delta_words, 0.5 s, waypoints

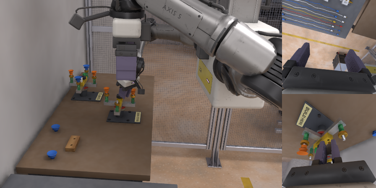R -60 578 1320, -25 94 22, -67 0 -74, 15. L -24 205 618, 0 100 0, -4 0 100, 94. Base. Camera 1592, 1 40 92, 100 -4 0

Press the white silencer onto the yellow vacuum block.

R left 21 down 20 away 21 cw 21 close 14 L right 0
